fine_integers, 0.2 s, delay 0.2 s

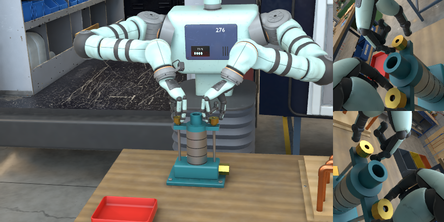R 502 -54 193, -1 -1 -100, 80 60 -2, 19, tips 13 18 104, 13 61 105, 5 38 53. L 504 52 194, 0 1 -100, -60 80 1, 19, tips 14 -18 104, 13 -61 105, 5 -37 54. Base. Camera 1831 192 673, -93 -19 -32, -19 98 -4
50231,-5415,19271,-14028,-28089,253,1923,1287,1761,10432,1282,6135,10531,521,3753,5335,50354,5155,19351,-9902,29788,203,1876,1353,-1794,10414,1312,-6144,10539,549,-3715,5357,0,0,0

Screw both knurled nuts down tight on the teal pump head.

50436,-5360,19257,-673,-31387,85,2041,1285,1646,10432,1283,6235,10531,521,3652,5894,50414,5073,19326,-21737,22707,160,2163,1336,-1585,10414,1211,-6331,10516,550,-3641,6127,10,5,1
